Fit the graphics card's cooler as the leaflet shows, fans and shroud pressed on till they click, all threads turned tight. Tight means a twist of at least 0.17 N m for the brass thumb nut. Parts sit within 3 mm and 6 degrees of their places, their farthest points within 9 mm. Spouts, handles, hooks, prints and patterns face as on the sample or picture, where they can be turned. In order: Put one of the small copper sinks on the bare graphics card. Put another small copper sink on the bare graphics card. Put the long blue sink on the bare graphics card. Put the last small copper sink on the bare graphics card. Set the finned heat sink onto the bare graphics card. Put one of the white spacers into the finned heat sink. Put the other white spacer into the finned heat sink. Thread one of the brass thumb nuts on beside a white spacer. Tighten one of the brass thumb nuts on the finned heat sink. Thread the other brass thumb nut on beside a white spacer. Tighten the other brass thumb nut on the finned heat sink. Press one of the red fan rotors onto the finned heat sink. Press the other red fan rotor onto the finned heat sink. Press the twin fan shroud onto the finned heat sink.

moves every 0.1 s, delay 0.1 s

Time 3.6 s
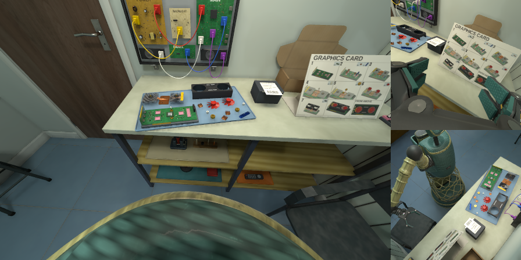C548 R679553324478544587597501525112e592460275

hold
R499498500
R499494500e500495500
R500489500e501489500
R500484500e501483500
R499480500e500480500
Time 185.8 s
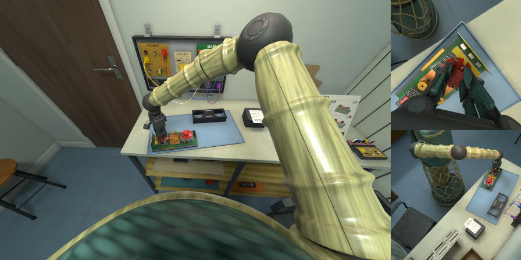C548 R450646378499600500437500578026e541520337

R500503500500500499507
hold
R500503500500500500510
hold
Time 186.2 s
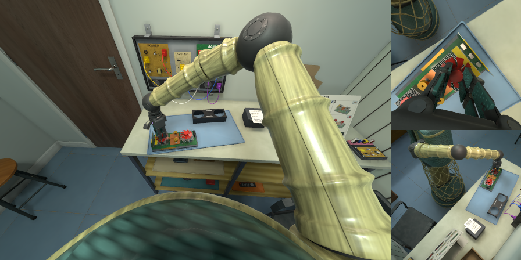C548 R450646378499600500437500578028e541520338

hold
hold
hold
hold
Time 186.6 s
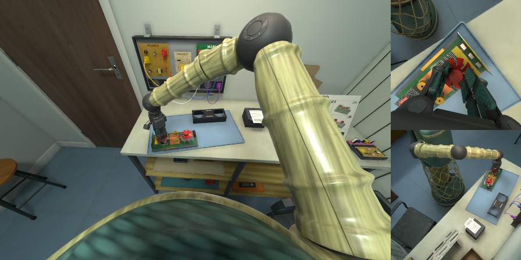C548 R450646378500600500437499578036e541520337

R502492501
R505483503e509493498
R515477511e518492498
R527478520500502500516e525493499
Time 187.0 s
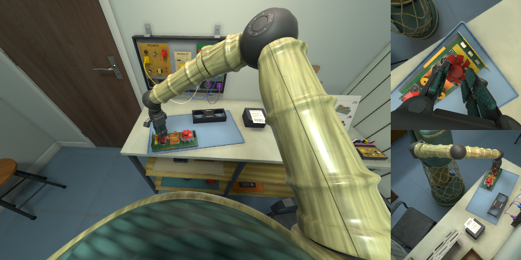C548 R453640380500600500437500578036e545517336

R535485527500508500500e527495500
R540493530499513500521e526498500
R541498531499512500500e525501501
R541500531500510499508e525504502
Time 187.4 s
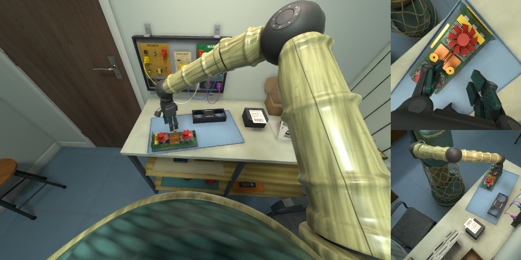C548 R470635393499600500449500586062e557516336

R541500531501510499500e523505502
R542500531500510500508
R542500531500509500500
R542500532500509500508e520507501
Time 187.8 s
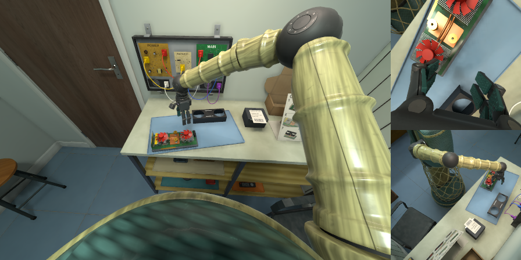C548 R488635406499600500462500593080e567518337

R541500532501509499500e520510502
R541500532501510499508
R542500531500510500500
R541501530500510500514e516511502
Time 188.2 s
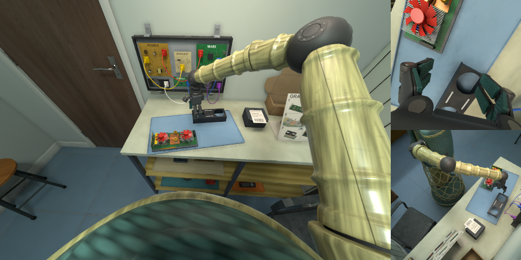C548 R507635420500600500476500597097e575522338

R540503530500511499500e514513502
R538504529501513499500e510513503
R531508524501509500500
R524511518
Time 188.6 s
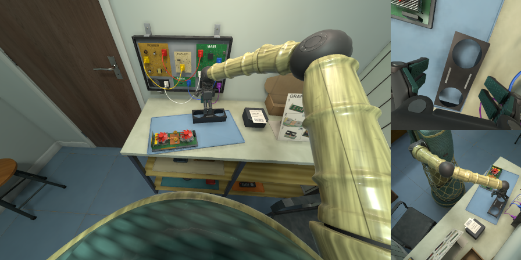C548 R523637432499600500492500600112e580529339

R516514512
R509516507
R503513503
R500509500
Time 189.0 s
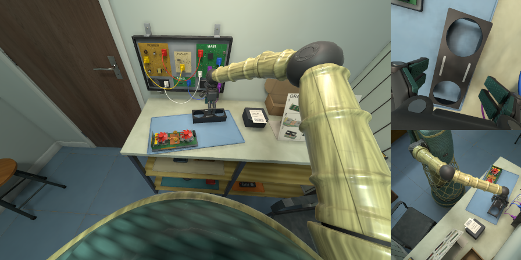C548 R528643436500600500493500600112e581534341

R500506500
R500504500
hold
hold
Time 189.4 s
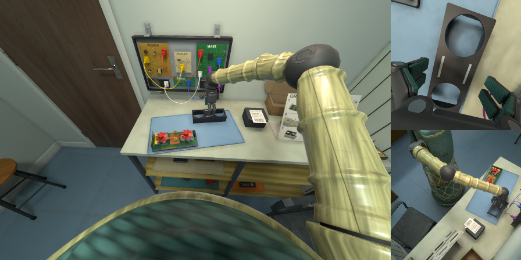C548 R528645436500600500492500600112e581535341

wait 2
R499507497e502505502
R498514495e502507502
R499516496e500508503
R500513499e498507503
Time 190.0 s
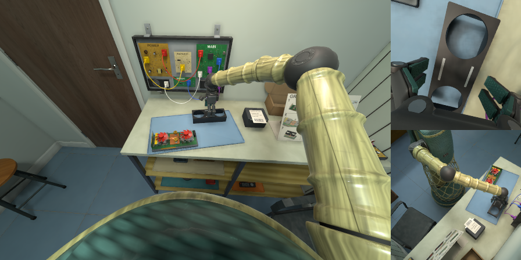C548 R528649435500600500492500600112e581537342

R500513499e499508503
R499513499e499509503
R500512500
R500510500
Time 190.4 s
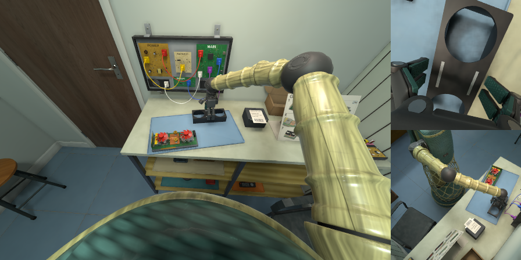C548 R528655435500600500492500600112e581541343

R499506500
hold
R500500500
R500500499500500500479
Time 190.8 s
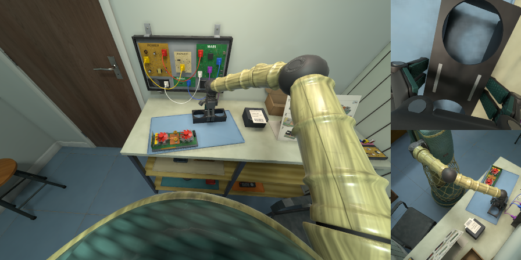C548 R528657435500600500492500600112e581542343

hold
hold
hold
hold
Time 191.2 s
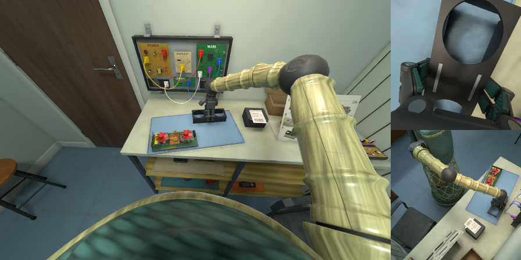C548 R528657435500600500492500600096e581542343

R500500500500500500493
hold
R500500500500500500504
hold
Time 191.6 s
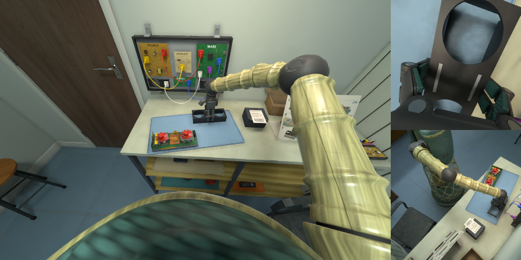C548 R528657435500600500492500600096e581542343

hold
hold
R499491500
R499479500
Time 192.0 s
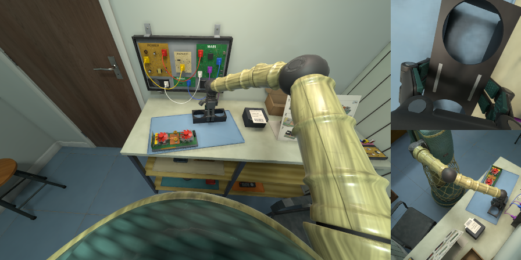C548 R528656434500600500492500600096e581541343

R499465500e504480494
R498456498e505476492
R493454492e502470490
R485456485e499468489
